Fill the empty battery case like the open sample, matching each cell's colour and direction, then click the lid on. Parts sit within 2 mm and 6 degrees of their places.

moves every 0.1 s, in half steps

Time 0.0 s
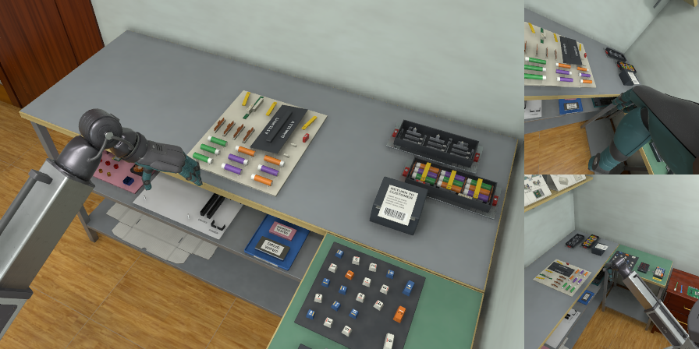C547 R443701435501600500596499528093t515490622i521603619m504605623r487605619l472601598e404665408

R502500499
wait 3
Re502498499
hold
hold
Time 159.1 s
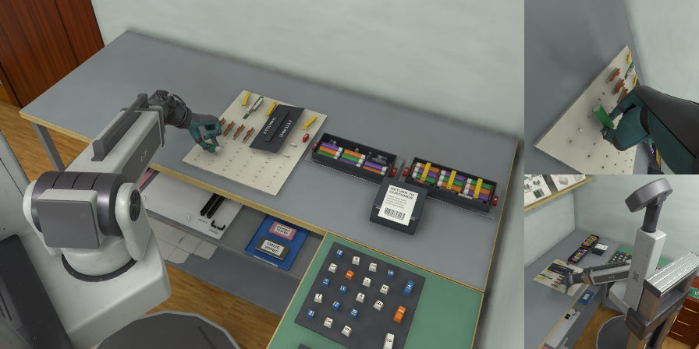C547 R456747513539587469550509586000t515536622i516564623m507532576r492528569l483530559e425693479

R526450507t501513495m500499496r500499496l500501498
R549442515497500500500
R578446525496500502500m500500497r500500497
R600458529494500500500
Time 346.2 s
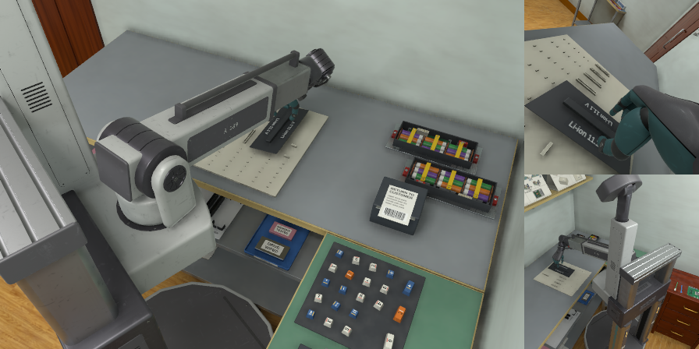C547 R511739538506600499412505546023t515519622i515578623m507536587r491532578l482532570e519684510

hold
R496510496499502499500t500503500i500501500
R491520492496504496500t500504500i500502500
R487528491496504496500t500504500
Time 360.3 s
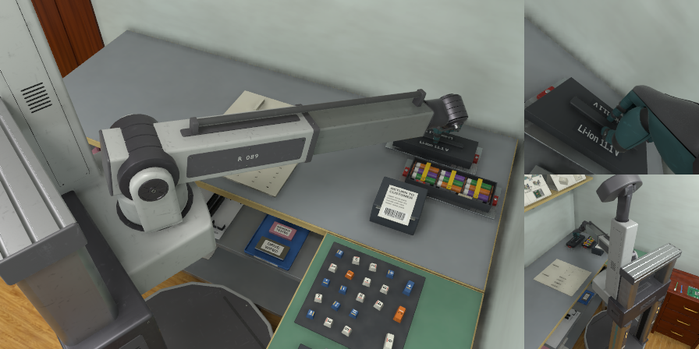C547 R627743514503600504547495588000t516535621i516562622m507533570r492528565l483531557e593691476

hold
R503504500
R503502500
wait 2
Rt501513495i501489497
Rt500501500i500499500r500500499
Rt500499500i500501500r500500501
Rr499500500
Rt500499500i500501500r500500499
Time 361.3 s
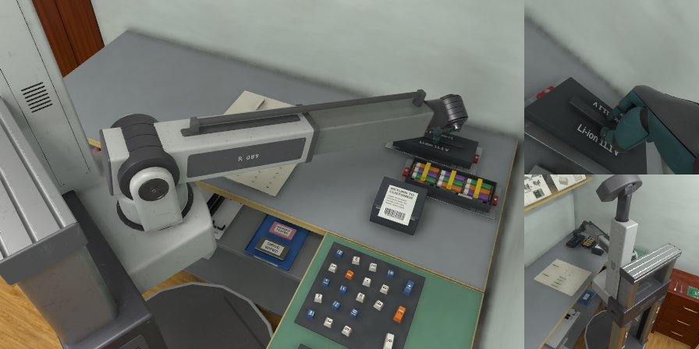C547 R627743514503600505547494588000t517534622i517565623m507532570r492528565l483531557e593691476

R501502501r500500499
Rt499495500i500504500
Rt498488500i499508500m500501508r500500503l499501504
Rt498483500i499511500m500501506r499503507l499500505
Rt498479500i499512500m500502511r499502507l499501509
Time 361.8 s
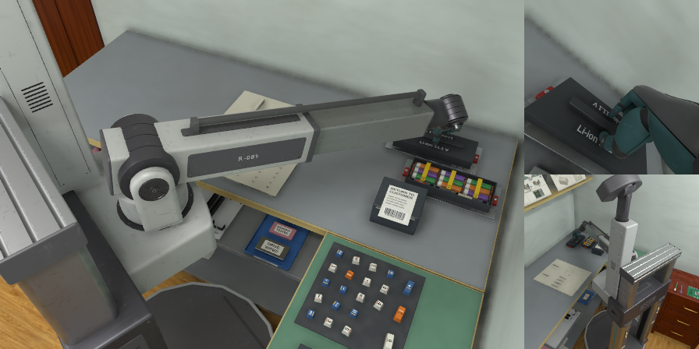C547 R627743514503600505547494588016t516523621i516574623m507533576r492530570l482531561e593691476

Rt498478499i499511500m500502506r499501505l500500505
Rt499481499m500503505r500500505l500501505
Rt499486499i499502500m500501503r500501503
Rt500493500m500501503r500501503
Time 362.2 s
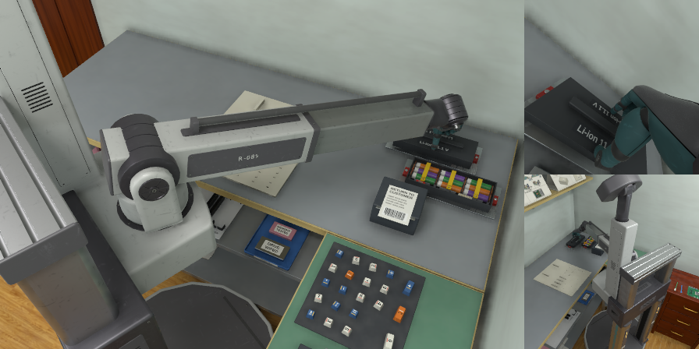C547 R627743514503600504547495588040t514504620i515583623m507536583r492530576l482532567e593691476

Rt500498500r500501502l500501504
Rt500501500m499501503
Rt500503500
Rt501505500
Rt501504500m500500501
hold
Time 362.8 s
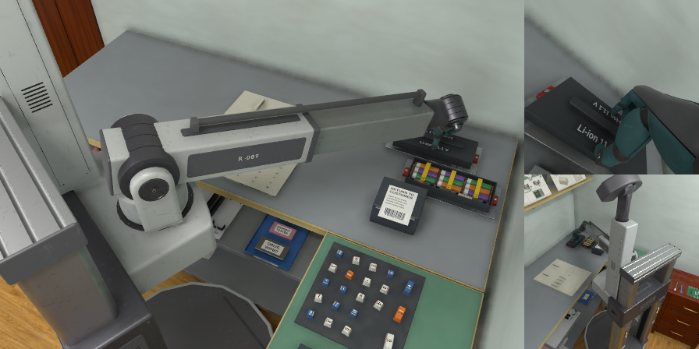C547 R627743514503600504547495588038t515507620i515582623m506536586r492531578l482532570e593691476

Rt501501500
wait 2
Rt500501499
hold
Rt500501499
Rt500502502
Rt500504503
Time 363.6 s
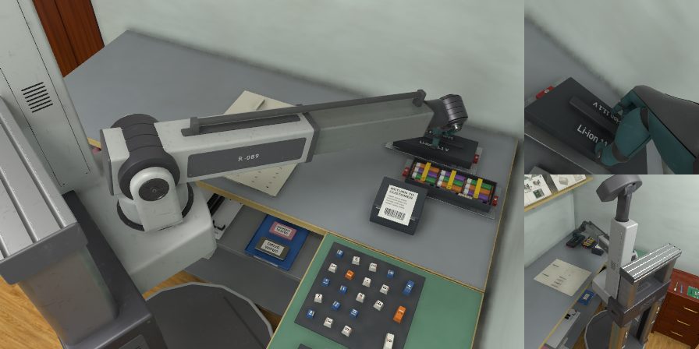C547 R627743514503600505547494588035t515509620i515582623m506536587r492531578l482532570e593691476

hold
Rt500504501
hold
Rt500504500
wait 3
Rt499504500
hold
Rt499505499
R501498501
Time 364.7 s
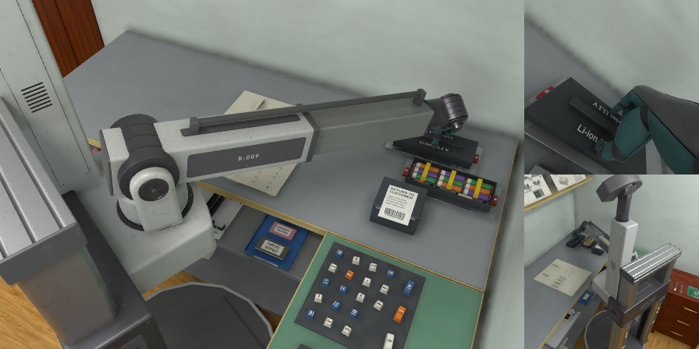C547 R627743514503600504547495588032t515512622i515582623m506536587r492531578l482532570e593691476

R501484501
R494462497t500500501
R478442488t500497501
R460424482
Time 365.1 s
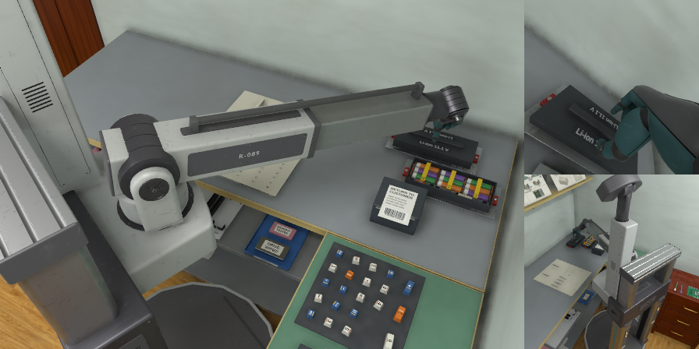C547 R624734512503600505547494588030t515514622i515582623m506536587r492531578l482532570e591684475

R445410477
R439406475
R444416476
R455434481
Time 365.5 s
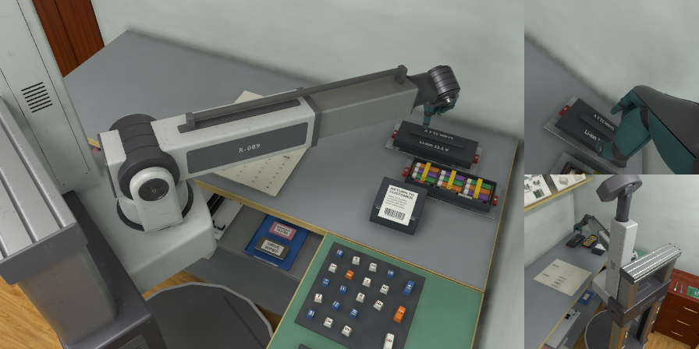C547 R612716507504600505547494588031t515513622i515582623m506536587r492531578l482532570e578668470

R471456487
R484474494
R494490497
hold
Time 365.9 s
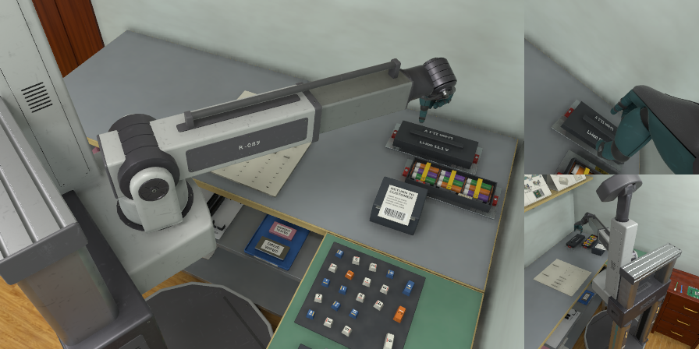C547 R608711506503600505547494588031t515513622i515582623m506536587r492531578l482532570e574663468

hold
hold
R500500500
hold
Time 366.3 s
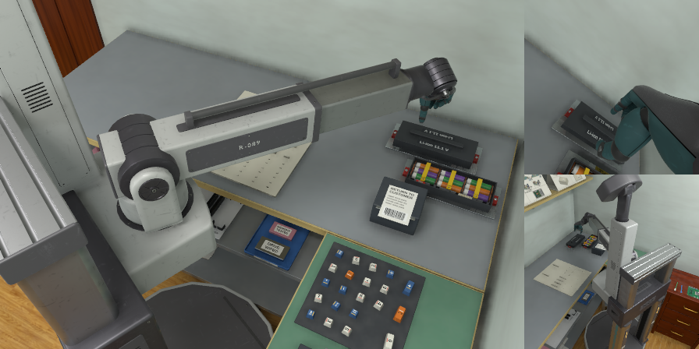C547 R608711506503600505547494588031t515513622i515582623m506536587r492531578l482532570e574663468

hold
hold
hold
hold
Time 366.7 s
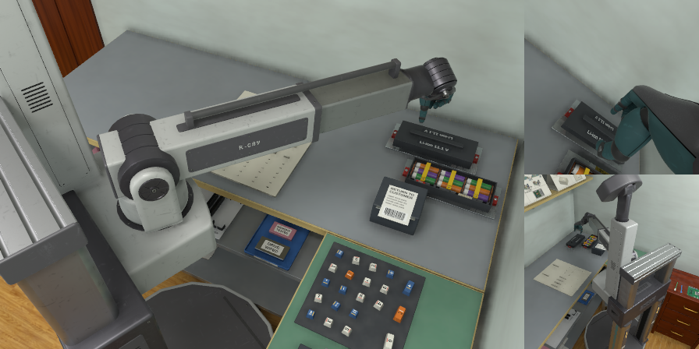C547 R608711506503600505547494588031t515513622i515582623m506536587r492531578l482532570e574663468

done
